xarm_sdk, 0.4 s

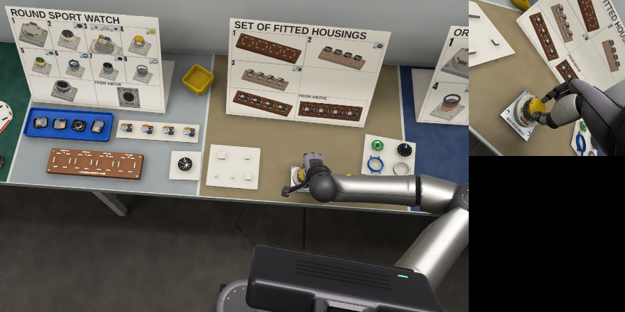R 443 -89 56, 0 0 -100, 100 -6 0, 13, tips 13 21 104, 13 55 105, 5 38 52, -8 36 47. Base. Camera 65 110 1165, 36 0 -93, -3 -100 -1
arm.set_servo_cartesian([442.6, -89.2, 55.8, 180.0, 0.0, 86.3])
arm.set_gripper_position(133)
arm.move_thumb(12.8, 21.1, 104.5)
arm.move_index(13.2, 55.0, 105.0)
arm.move_middle(5.3, 37.5, 52.3)
arm.move_ring(-8.2, 35.7, 47.1)
base.move(0.0, 0.0, 0.0)

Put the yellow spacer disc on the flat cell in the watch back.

arm.set_servo_cartesian([443.2, -90.2, 48.8, 180.0, 0.1, 86.3])
arm.set_gripper_position(0)
arm.move_thumb(13.7, 27.9, 103.1)
arm.move_index(13.9, 48.9, 103.5)
arm.move_middle(5.3, 37.6, 52.2)
arm.move_ring(-8.2, 35.7, 47.0)
base.move(-0.2, 0.2, 0.0)
